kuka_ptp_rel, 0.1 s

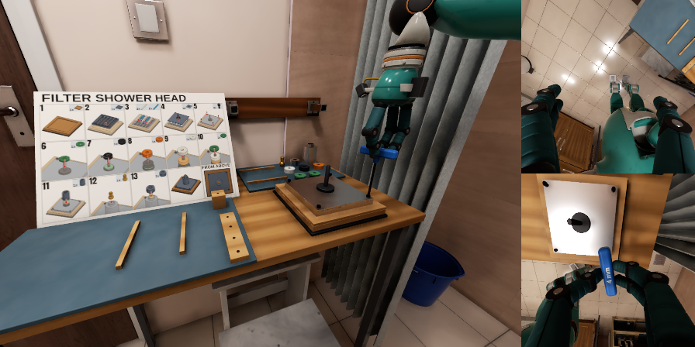R joints -39 72 57 124 90 -98 125, 206 -523 151, 1 2 -100, -43 -90 -2, 10, tips 0 -13 145, 12 13 146, -12 15 146. L joints 123 76 -67 115 -54 104 -17, 342 184 388, 0 0 -100, 0 -100 0, 126, tips 0 75 145, 12 -74 147, -12 -74 147. Torso joints 465. Base. Head -52 22. Camera 165 -73 251, 58 -73 -37, -78 -62 0

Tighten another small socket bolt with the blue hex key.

R: PTP_REL {A1 0.10, A2 -0.07, A3 -0.01, A4 -0.12, A5 -0.05, A6 -0.21, A7 11.37}
R: GRIP(0.0)
